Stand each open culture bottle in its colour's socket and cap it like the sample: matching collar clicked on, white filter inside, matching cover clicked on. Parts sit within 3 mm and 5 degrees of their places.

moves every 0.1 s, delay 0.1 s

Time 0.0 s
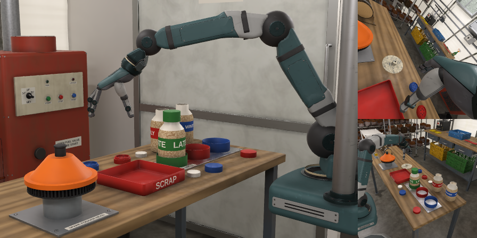C510 R451557597500600500401500514096t515488623i521606624m504606625e567496584

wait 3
Re500497500
hold
R500501500e499493500
Re499492500
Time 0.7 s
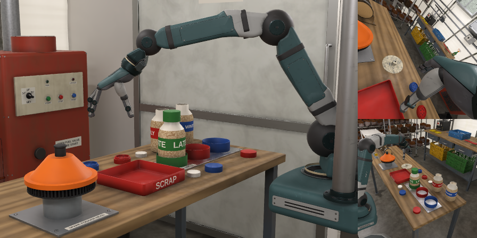C510 R451558597500600500401500514096t515488623i521606624m504606625e567496584

Re499490500
Re499491500
Re498489500
Re498488500
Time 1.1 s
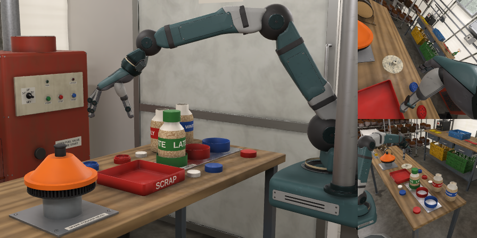C510 R451558597500600500401500514096t515488623i521606624m504606625e567492584

Re498487500
Re497486500
Re497485500
Re496484501
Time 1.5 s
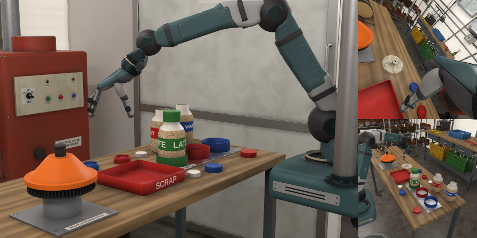C510 R451557597500600500401500514096t515488623i521606624m504606625e566486584

Re495483501
Re495483501
Re495483501
Re494483501
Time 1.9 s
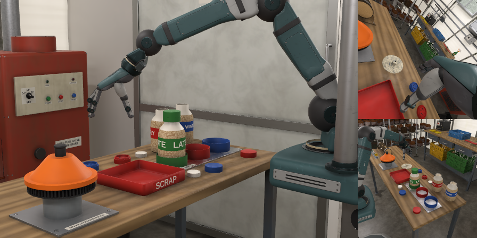C510 R451558597500600500401500514096t515488623i521606624m504606625e564479584

Re494483501
Re494483501
Re493483501
Re493483501
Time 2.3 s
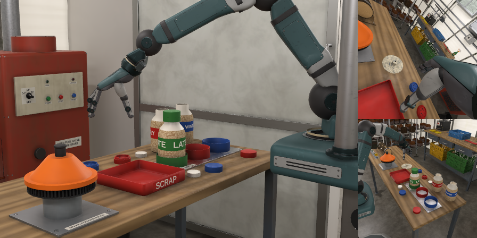C510 R451558597500600500401500514096t515488623i521606624m504606625e561472585

Re492484501
Re492484501
Re492484501
Re492485501
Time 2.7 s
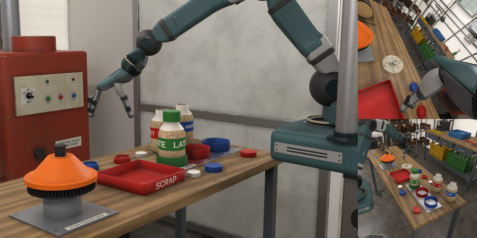C510 R451558597500600500401500514096t515488623i521606624m504606625e558465585

Re492485501
Re491485501
Re491485501
Re491486501
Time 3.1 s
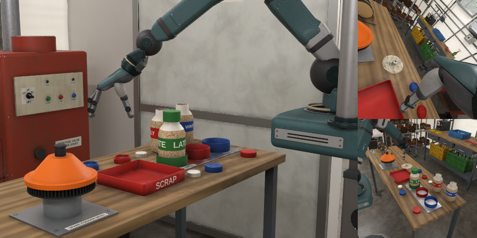C510 R451558597500600500401500514096t515488623i521606624m504606625e554459586

Re491487501
Re491487501
Re491487501
Re491487501
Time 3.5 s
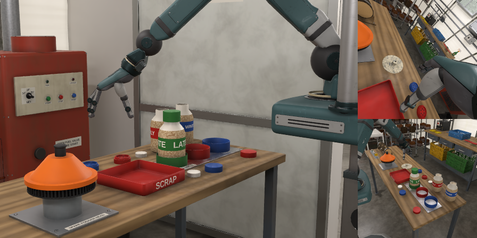C510 R451558597500600500401500514096t515488623i521606624m504606625e550453586

Re490488501
Re490488501
Re490488501
Re490488501
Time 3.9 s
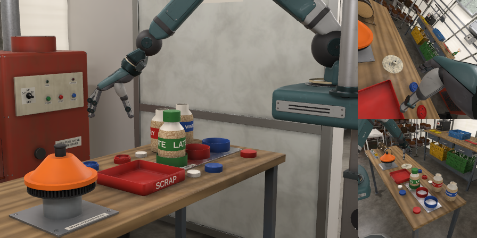C510 R451558597500600500401500514096t515488623i521606624m504606625e546448587

Re491490501
Re493492501
Re494493501
R500499500e495494501
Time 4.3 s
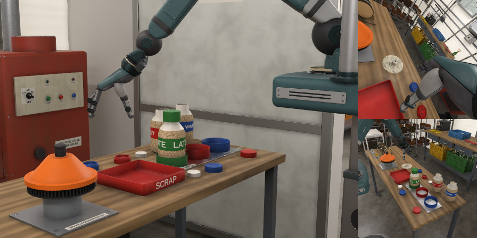C510 R451558597500600500401500514096t515488623i521606624m504606625e542444587

Re496494501
Re496495501
hold
Re497496500
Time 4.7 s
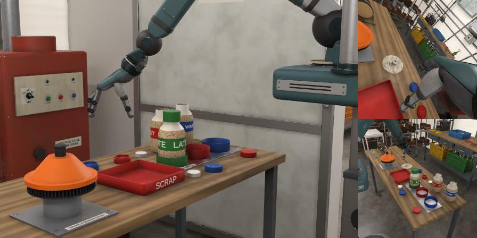C510 R451558597500600500401500514096t515488623i521606624m504606625e540441588

hold
R500498500
hold
R501499500e499498500
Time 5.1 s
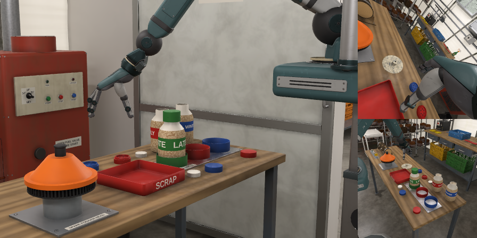C510 R451557597500600500401500514096t515488623i521606624m504606625e539440588

hold
hold
hold
hold
R503499511500502500500t500506501i500494501m500493500
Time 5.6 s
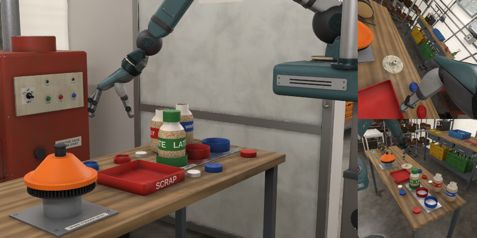C510 R451558597500600500401500514096t515488623i521606624m504606625e539440588

R507498523500504500500t500512501i500488501m500488500
R511497536500507500500t500512501i500486501m500488500
R513497545500509500500t500509500i500493500m500494500
R516498549500510500500t500513501i500493501m500496500
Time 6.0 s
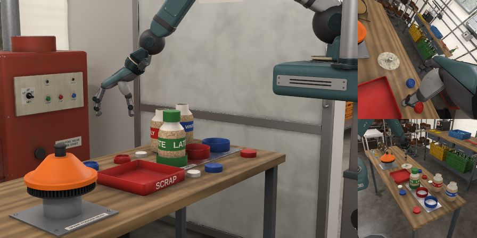C510 R454557605500600500402500520081t515498624i521594626m504596625e541439591

R517499551500510500500t500503500i500498500m500495500
R518499552500510500500t501517500i500489500m500493500
R518500551500510500500t500497499i500500499m500497500
R518501551500510500500
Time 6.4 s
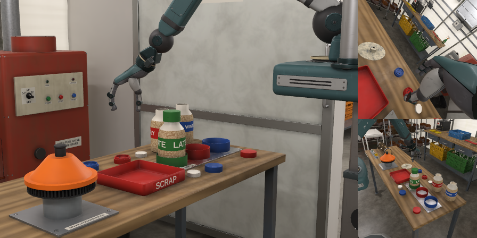C510 R461556626500600500406500534065t515508625i521587626m504590625e544438600

R518501551500509500500m500501500
R520501552501509500500t500496500
R521502551500510500500i500501500
R522502551500510500500
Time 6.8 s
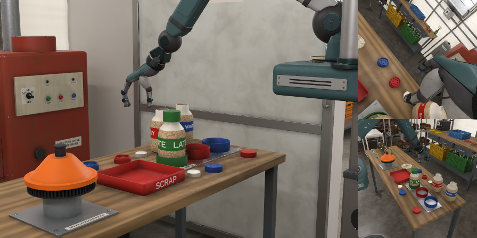C510 R469557647500600500412500547069t515505624i521589625m504589625e547438609

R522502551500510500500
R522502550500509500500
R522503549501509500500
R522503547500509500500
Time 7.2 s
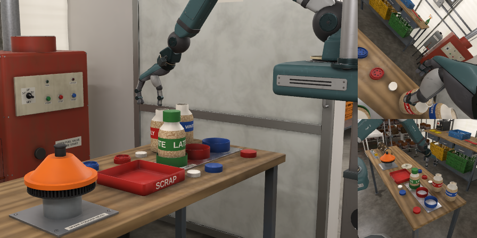C510 R478558667500600500420500559070t515504624i521589625m504589625e551440618

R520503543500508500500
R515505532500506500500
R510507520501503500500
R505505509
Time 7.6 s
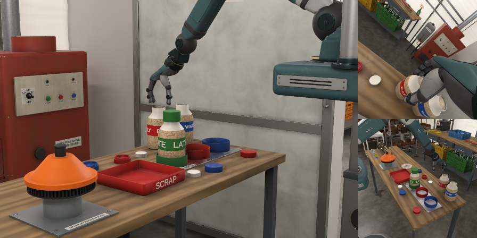C510 R486560684500600499427500568070t515504624i521589625m504589625e554444626

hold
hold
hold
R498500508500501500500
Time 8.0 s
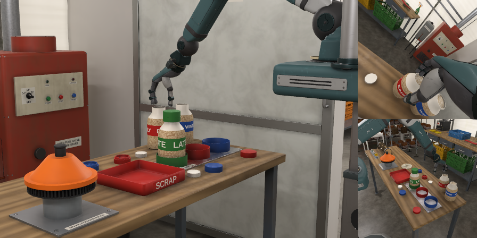C510 R487561686500600500427500569070t515504624i521589625m504589625e554445627

R495500516500502500500
R493501522500502500500
R493501525500502500500
R494500522500502500500
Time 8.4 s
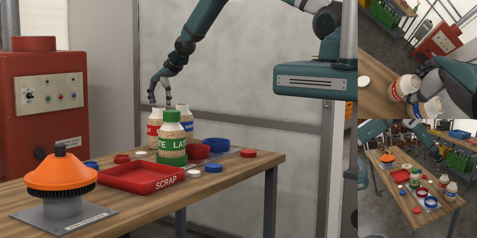C510 R485561694500600500429500571070t515504624i521589625m504589625e554448630

R496500516
R498500508
hold
hold
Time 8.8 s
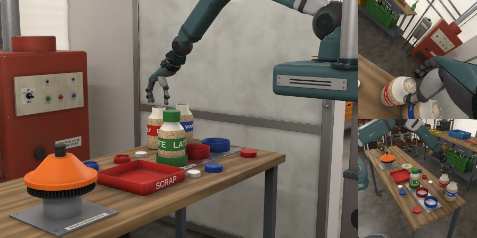C510 R483561699500600500430500572070t515504624i521589625m504589625e553452632

R500500500
R500501500t500505500i500494500m500495500
R500506500
R500512500t500505500m500495500
R500515500t500505500i500495500m500495500
R500515500t500504500i500495500m500495500
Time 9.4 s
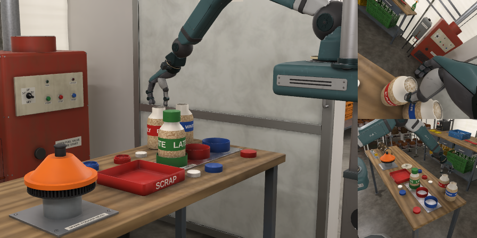C510 R483565699500600500430500572060t515509624i521583625m504584625e552455633

R500511500t500504500i500495500m500495500
R500508500t500504500i500495500m500495500
Rt500504500i500495500m500495500
R500501500t500499500i500495500m500495500
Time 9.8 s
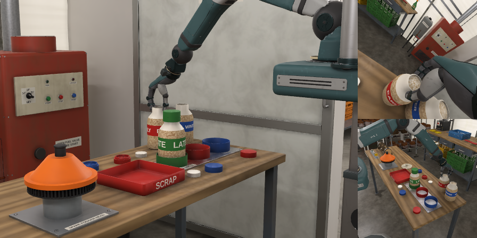C510 R483569699500600500430500572050t515513624i521578625m504578625e552457634

Ri500495500m500495500
Ri500501500m500498500
Rt500510499i500496499m500498499
Rt501519497i500490498m500495498
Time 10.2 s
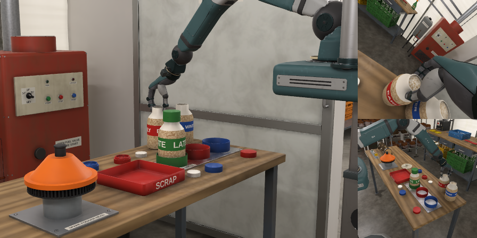C510 R483569699500600500430500572048t515511624i521575625m504574626e551458634

Rt501525496i499484497m500492498
R501498500m500491498
R501492498t502524495i499483496m500490497
R503484496
R507475491t502524495
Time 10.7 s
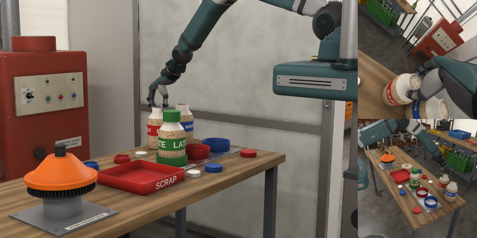C510 R483569699500600500430500572044t515515624i521575625m504574625e552457634

R514469485
R519466478
R523466473
R528470469
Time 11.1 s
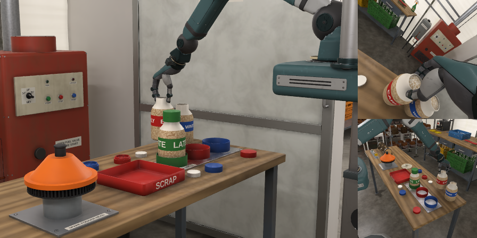C510 R489556691500600500430500572044t515515624i521574625m504574625e558440626

R531476466
R532484465500499499500
R532492465
R530501466499499499500
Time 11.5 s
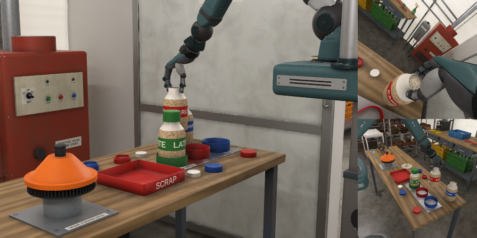C510 R501548679499600501430499571044t515515624i521574625m504574625e565429619

R528509467
R523515472
R519517476500499500500
R513515484
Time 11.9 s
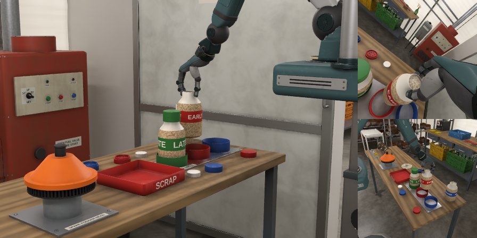C510 R512551665500600500429500570044t515515624i521574625m504574625e569424614

R508511490
R503506495t500524495m501491498
hold
R500498500
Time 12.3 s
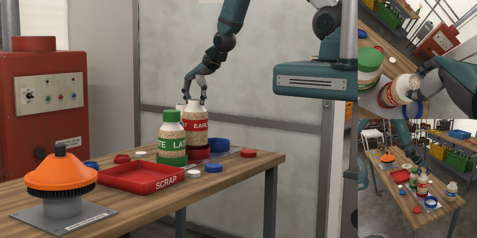C510 R516557660500600500428500570044t515515624i521574625m504574625e568425615

hold
hold
hold
R501501501
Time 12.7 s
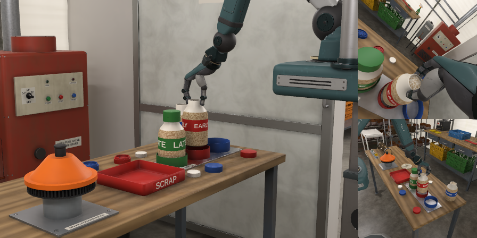C510 R516557660500600500428500570044t514515624i521574625m504574626e568426615

R502504501
R502509501
R501512500
R500513499
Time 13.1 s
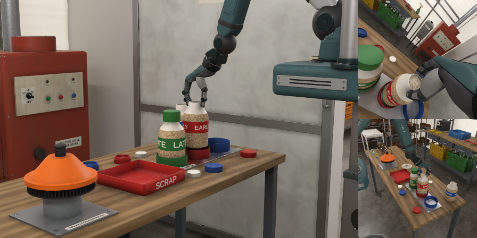C510 R516559661500600500428500570044t514515624i521574625m504574626e567427617

R499513499
R500511499
R500509499t502524495
R500506500
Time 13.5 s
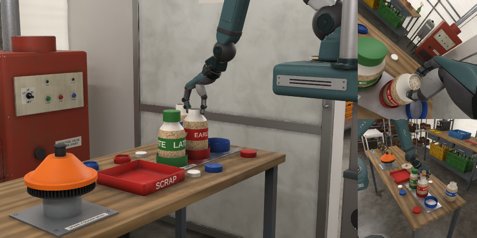C510 R516565660500600500428500570044t514515624i521574625m504574626e563431620

R500504500
hold
hold
R501501500t501518497i500488498m500493498
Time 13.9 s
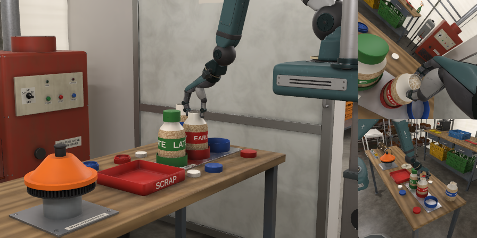C510 R516568660500600500428500570044t515515624i521574625m504574626e562433621

Rt500506499i500496499m500498499
Rt500499500i500501500m500501500
Rt500497500i500503500m500503500
Rt500495500i500505500m500505500
Rt500484500i499517500m500519500
Rt500488500i500517500m500516500
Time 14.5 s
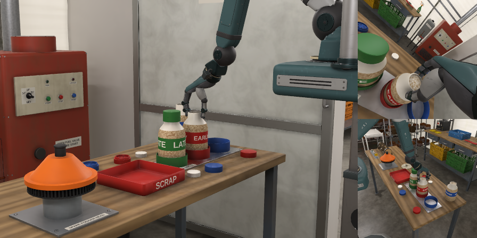C510 R516568660500600500428500570053t515511624i521579625m504579626e562433621

Rt500493500i500511500
Ri500502500
hold
hold
Rm500499500
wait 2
R500498500
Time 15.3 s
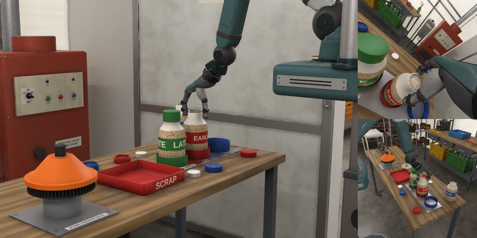C510 R516568660500600500428500570076t515501624i521593626m504592626e562433621

R498491499
R495482499500499500500
R484477497500497500500
R471477495500494500500
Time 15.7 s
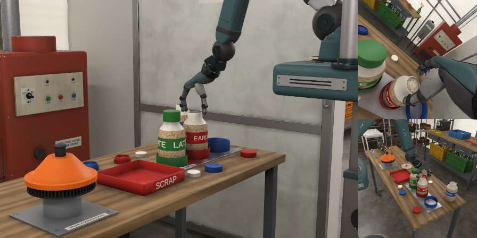C510 R514563660500600500428500569076t515501624i521593626m504592626e563430619

R458482494500493500500
R450490492500492500500
R447502492500492500500
R447513491500492500500
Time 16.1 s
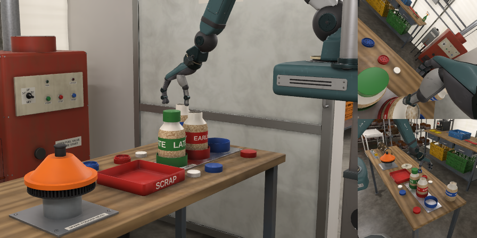C510 R496557658500600500421500561076t515501624i521593626m504592626e561429614

R449521489500493500500
R451525487500493501500
R454530485500494501500
R458534485500494501500
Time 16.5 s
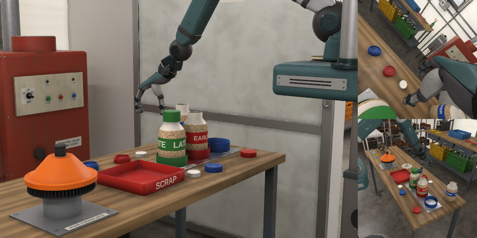C510 R475566654500600500414500552076t515501624i521593626m504592626e548441614

R461538485500494501500
R464540487500495501500
R469543489500496501500
R476542491500497501500
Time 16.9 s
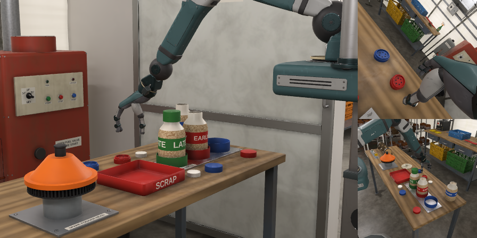C510 R459582648501600500411501545076t515501624i521593626m504592626e536458614

R485535494
R493526497
R499514500
hold
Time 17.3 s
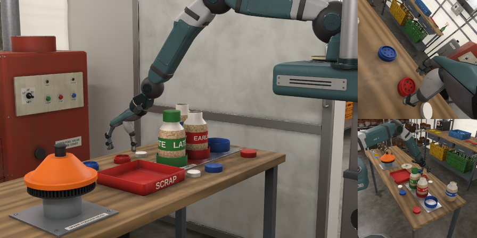C510 R453595646500600500410500543076t515501624i521593626m504592626e531473614

R501501500
hold
R500501500t500505500i500496500m500495500
R500506500
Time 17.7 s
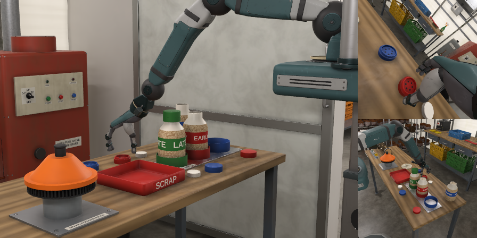C510 R453596646500600500410500543076t515501624i521592626m504592626e530474614

R500512500i500496500m500495500
R499515500t500504500i500496500m500495500
R499515500t500504500i500496500m500495500
R500512500t500504500i500496500m500495500
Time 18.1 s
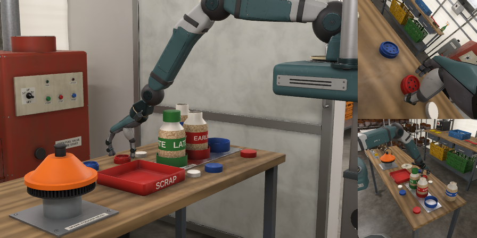C510 R453601646500600500410500543064t515507624i521587626m504585626e530478614

R501508500t500504500i500496500m500495500
R500503500t500504500i500496500m500495500
Rt500504500i500496500m500495500
Rt500499500i500495500m500499500
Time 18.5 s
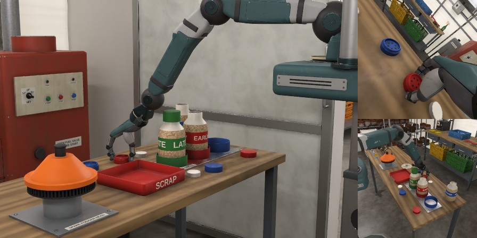C510 R453604646500600500410500543055t515511624i521582626m504580626e529481614

Rt500499500i500495500
Ri500495500
Rt500507499i500498499m500497499
Rt501514499i500495499m500495499
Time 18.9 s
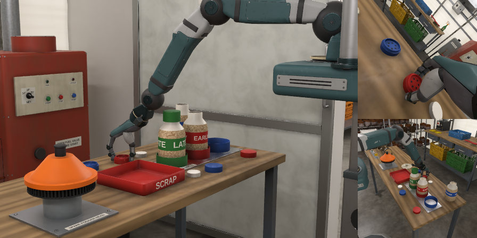C510 R453604646500600500410500543055t515509624i521578626m504579626e529481614

R501498500t501519498i500492499m500494499
R501489500t501517499i500491499
R502477501t501517498i500489498m500492498
R507463504
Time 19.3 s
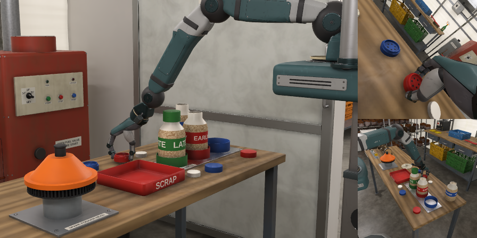C510 R453600646500600500410500543051t516512624i521579625m504579625e530479614

R514456507500502500500i499489499
R521454511500503500500
R528457513500504499500
R534461515500505499500
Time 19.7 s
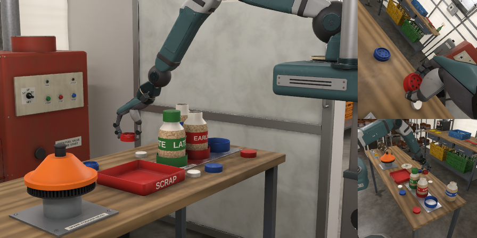C510 R460582650499600500411499546051t516512624i521578625m504578625e534463615

R538465516500506499500
R541468515500506500500
R544470514500507500500
R545472512499507499500
